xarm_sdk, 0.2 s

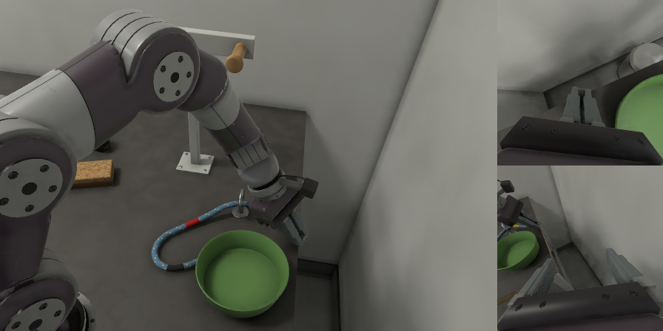R 439 104 937, 49 70 -51, 83 -56 4, 94. L 432 430 849, 51 -17 -85, -66 -71 -25, 10. Camera 283 -26 1422, 6 76 -65, 100 -3 6
right.set_servo_cartesian([438.6, 104.4, 936.6, 176.0, -59.0, 59.6])
right.set_gripper_position(850)
left.set_servo_cartesian([431.7, 429.7, 848.8, -163.5, -28.1, -51.0])
left.set_gripper_position(90)

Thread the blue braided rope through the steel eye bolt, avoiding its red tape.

right.set_servo_cartesian([438.4, 104.8, 936.6, 176.0, -59.1, 59.6])
left.set_servo_cartesian([436.5, 422.8, 845.7, -164.3, -28.9, -53.2])
left.set_gripper_position(0)
